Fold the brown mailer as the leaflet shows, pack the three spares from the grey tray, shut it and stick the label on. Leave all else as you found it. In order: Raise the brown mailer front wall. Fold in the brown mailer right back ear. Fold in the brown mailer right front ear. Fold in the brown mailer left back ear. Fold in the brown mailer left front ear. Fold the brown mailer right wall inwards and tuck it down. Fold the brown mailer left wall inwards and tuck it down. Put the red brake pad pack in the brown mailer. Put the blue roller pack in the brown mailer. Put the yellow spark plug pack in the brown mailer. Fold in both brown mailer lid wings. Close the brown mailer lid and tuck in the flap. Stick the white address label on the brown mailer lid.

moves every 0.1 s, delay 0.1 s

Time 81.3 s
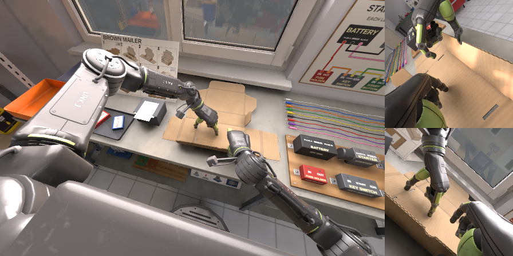C555 R539635322502594533505467594040t515509617i515585618m506544575r490540567l478539560e594617235 L518647348502600500409502542067t517511622i515403626m506456574r490460566l478461560e444556331 E516554

R544509491497498500500
R543511494493498500500
R538511495492499500500 Li503501500
R532510496492500500500 Lt496497500
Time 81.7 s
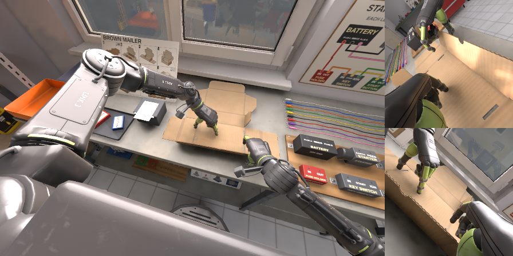C555 R557640317500596529500471596041t515508617i515585618m506544575r490540567l478539560e610606224 L517647349502600500409502542067t517511622i516403626m506456574r490460566l478461560e444556331 E516554

R520506498494500500500 Li502500500
hold
L499513496500502502500
hold
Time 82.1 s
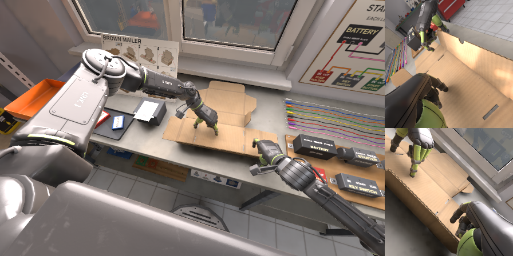C555 R566643315500598521500479598041t515508617i515585618m506544575r490540567l478539560e615600222 L517647348502600500409502542067t516511622i515403626m506456574r490460566l478461560e444556331 E516554

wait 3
Li503500500
hold
hold
Li503501501
hold
Li503502501
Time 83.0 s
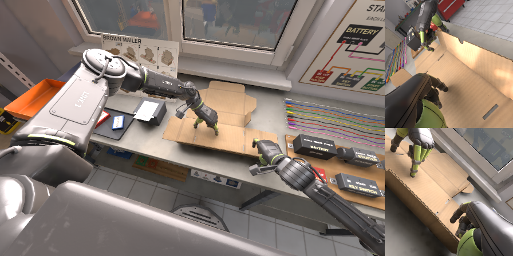C555 R566643315500598521500479598041t515508617i515585618m506544575r490540567l478539560e615600222 L517647349502600500410502543067t517511622i515403626m506456574r490460566l478461560e444556331 E516554

hold
Lt495496500i503501500
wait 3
Li503502501
Li503503501
hold
Li503504502
hold
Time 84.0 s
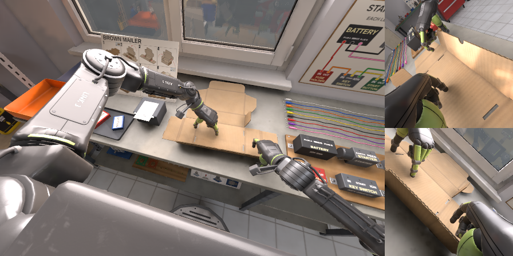C555 R566643315500598521500479598041t515508617i515585618m506544575r490540567l478539560e615600222 L517647348502600500410502543067t516511622i515403625m506456574r490460566l478461560e444556331 E516554

Li503504501
hold
Li503502500
hold
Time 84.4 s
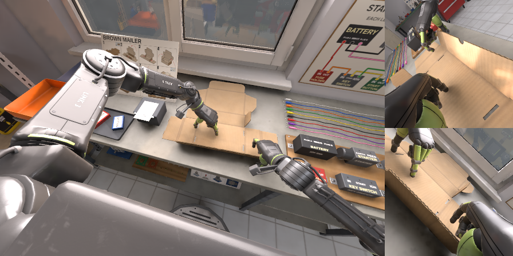C555 R566643315500598521500479598041t515508617i515585618m506544575r490540567l478539560e615600222 L517647348502600500410502543067t516511622i516403626m506456574r490460566l478461560e444556331 E516554

Li503502501
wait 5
Li503501500
hold
hold
hold
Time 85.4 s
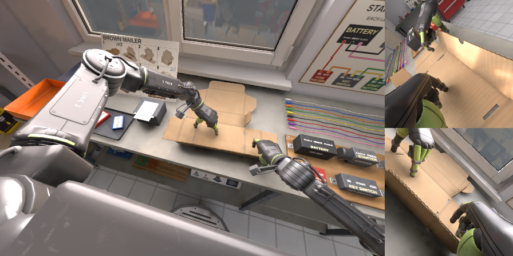C555 R566643315500598521500479598041t515508617i515585618m506544575r490540567l478539560e615600222 L517647349502600500410502543067t516511622i516403626m506456574r490460566l478461560e444556331 E516554

hold
Li503502501
R501500501
R503496509499499500500 Li503503501
R507491519497498500500
R506489525498497500500 Li503504501
R502489525500496500500
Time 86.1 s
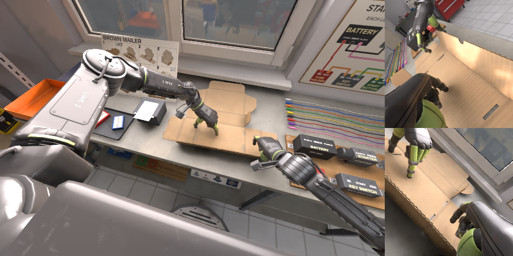C554 R568641319499598519498481598041t515508617i515585618m506544575r490540567l478539560e616599226 L517647349502600500410502543067t516511622i516403626m506456574r490460566l478461560e444556331 E516554

R497490524501495500500
R493492522502495500500
R488493521500495500500e495499522 Li502505502
R484494518498495500500e493498525
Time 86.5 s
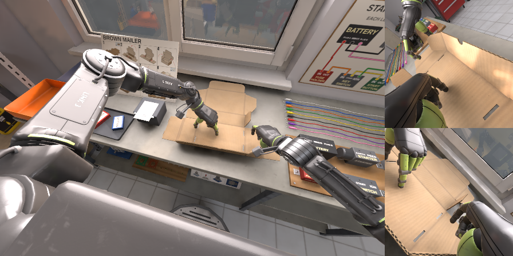C555 R567638329498598520492480598042t515507617i515585618m506544575r490540567l478539560e614599234 L517647348502600500410502543067t516511622i516403626m506456574r490460566l478461560e444556331 E516554

R480496515496495500500t500501500 Li502505501
R477498512495496499500 Li502504501
R476499508495496499500t500502500 Li502503501
R475501504495495499500 L498513496i502502501
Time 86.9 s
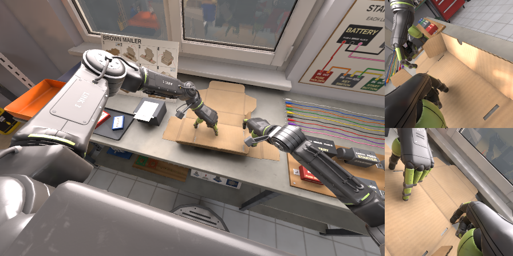C555 R559636336498599514485486598042t515508617i515585618m506544575r490540567l478539560e610599246 L517648348502600499410502543066t515511622i516404626m506456574r490460566l478461560e444556331 E516554

R476503500495495499500
R478504497495496499500 Lt497497501i502500500
R481506494496496499500 Li502499499
R483506491496496499500 Li502497499
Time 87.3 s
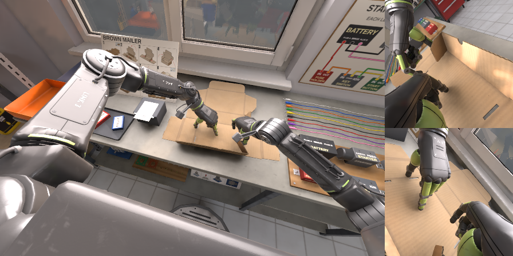C555 R548638336498600506478494597040t514509617i515585618m506544575r490540567l478539560e605600253 L517648348502600500410502543066t515510622i515404627m506456574r490460566l478461560e444556331 E516554

R486506490496497499500t502499499 Li502496499
R489506491497498499500
R493504493498498500500t502499500
R497501497499499500500
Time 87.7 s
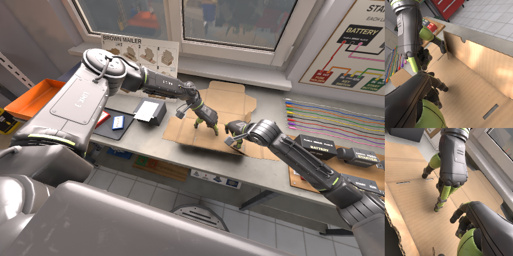C555 R542641332500600501473499596041t515509617i515585618m506544575r490540567l478539560e602602255 L517648348501600500410501543066t515510623i515402626m506456574r490460566l478461560e444556331 E516554

R506497504501502500500 Lt498498500i502499500
R514492512504504501500
R524490514506505502500
R532491510507507502500t500499500 L499511496t498493503i501503501
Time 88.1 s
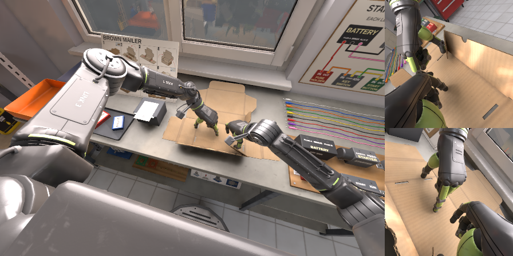C555 R544639334499600503475497597041t516508617i515585618m506544575r490540567l478539560e603601255 L517648348501600500410501543066t515510622i516401625m506456574r490460566l478461560e445556331 E516554

R534493504508507502500 L498500497t500486501i499513496
R530494498507506502500t500499502i500502504 L497486498500500501500t500482494i500512495
R519479497504503501500t500491507i500515507e515488490 L495479506500495499500t501487496i500512492
R506461498501499500500t496483506i500519505e512481505 L491482514500490497500t501491490i501511485
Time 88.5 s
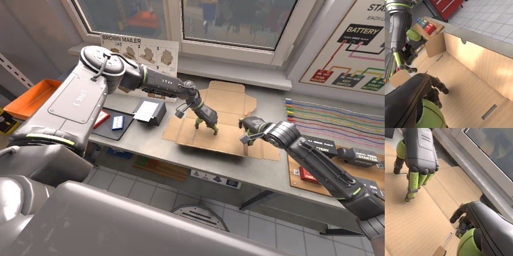C555 R557636336497599513484486598042t516507618i515586619m506544575r490540567l478539560e609600245 L516645347500600500410500543048t515497624i515413623m506456574r490460566l478461560e443553330 E516554

R498463501500492499500t499484503 L487490518500488496500t501489486i501510487
R496478504498485498500t502491500i500506499 L487495520500488496500t500488495i500507500m500500499r500500499l501500499
R497490505498482498500t502495499 L488498520500488496500t499499495i499497500m500500501l501500500
R497495505498482499500 L489499519500488497500t500499496i500501497
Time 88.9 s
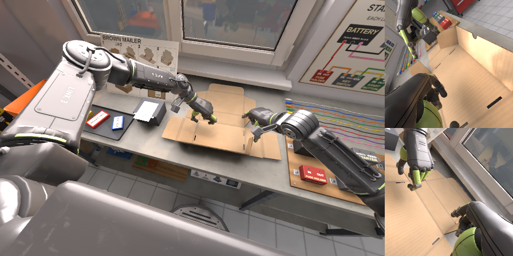C555 R559623336497599513473487595069t515490624i515605624m506544575r490540567l478539560e614592249 L512641355505600500404505527028t516483610i516424610m506456574r490460566l479461560e436552329 E516554

R497497505498482499500 L488499519500488497500i501499494
R497498504498482498500 L488498518500488496500i501502497
R497499504498482498500 L488498518500488496500t501492498i501507498m500500499l500500499
R496500505498482499500 L488498519500488497500t500499500i500501500l500501500
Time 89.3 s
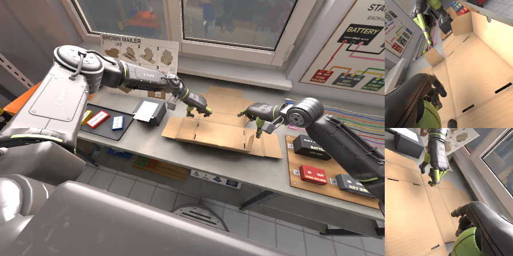C555 R557622339497600509448491585072t515488623i515606624m506544575r490540567l478539560e614587253 L508640364510599501401510509028t516482606i516423608m506456575r490460566l479461560e430554328 E516554

R496500505498482499500 L488499519500488497500
R497501504498482499500 L488499519500488496500r500500501
R497502504498481498500 L489498518500488496500m500500501
R497502504499481498500 L489498518500488497500l500499500
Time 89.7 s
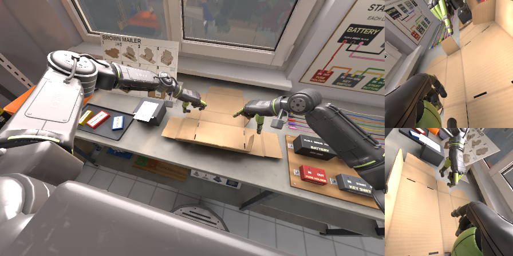C555 R556623341497600505426494567072t515488623i515606624m506544575r490540567l478539560e611585259 L503640373515599503402515491025t516481606i516425607m506456574r490460566l479462560e426556327 E516554

R496503504499482499500 L488502518500488497500
R496506504498482499500 L489506518500489497500
R497513504498483498500 L492513513500492498500
R498522503499485498500 L496520506500496499500
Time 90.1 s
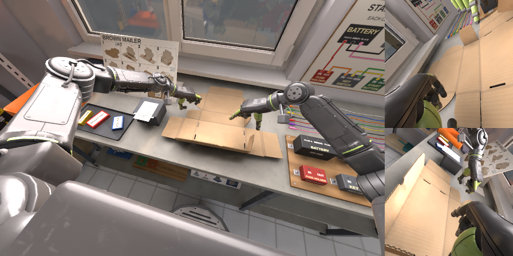C555 R555625343498600501410498544072t515488623i515606624m506544575r490540567l478539560e606585266 L498642381519598505406520473026t516481606i516425607m506456575r490460566l479461560e424559326 E516554

R499534502499490499500 L499521501501498499500
R500543500 L501516499
R500541498 L500509498
R500531498e493510499 L500502498
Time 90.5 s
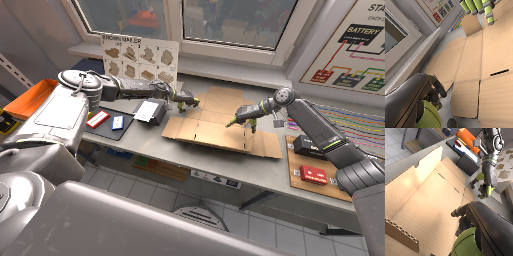C555 R554640344500600499405500530072t515488623i515606624m506544575r490540567l478539560e600589269 L498650383520598506407521469026t516481606i516425607m506456575r490460566l479461560e426567325 E516554

R500517499
R501507499 L500500499
hold
Rt499502500i500499500 Li500501500
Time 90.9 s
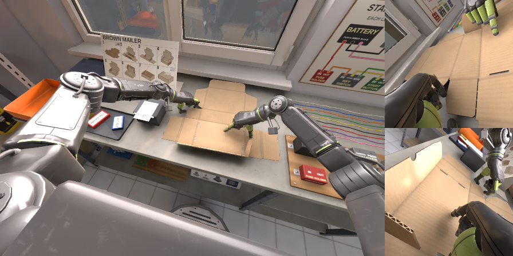C555 R554646345499600500405499530073t516486623i515606624m506544575r490540567l478539560e598591270 L498651384520598507407521469026t516481606i516424608m506456575r490460566l479461560e426568326 E516554

hold
R501509498t499503501 L501500499
R501511498 L503500499
R501511498t498504501 L506500499
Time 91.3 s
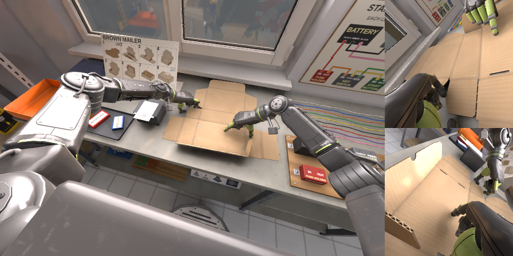C555 R554647345499600500405499530074t516486622i516607623m506544575r490540567l478539560e598591270 L498651384520598507407521469026t516481606i516425607m506456575r490460566l479461560e426568326 E516554

L508500498t501501500
Ri499498501 L507500498
Rt497505501 L506499498
L506496498
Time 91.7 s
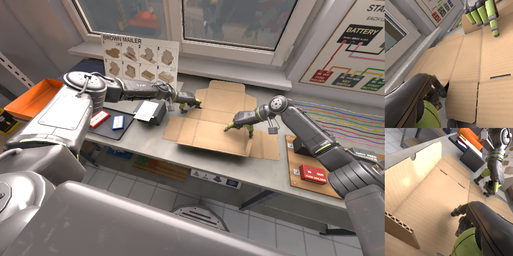C555 R554647346499600500405499530074t516486622i516606623m506544575r490540567l478539560e598592271 L500651384520598507407521469027t516482606i516425607m506456575r490460566l479461560e428568327 E516554

Rt497506501i499498500 L505491497t502500500
Rt497507501 L504486496t503499500
L505484496
L507483496t503498500
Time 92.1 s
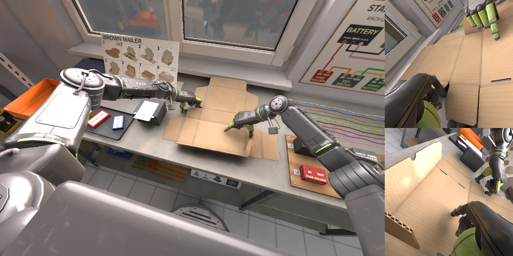C555 R555647346499600500405499530074t516486622i516607623m506544575r490540567l478539560e598591271 L500648383520598507407521469028t516483607i516425608m506456575r490460566l479461560e427565327 E516554

Rt496506501i499495501 L509483496
Ri499493502 L510484495t502497500
Ri499491503 L511486495
Rt496506501i499489503 L512488495
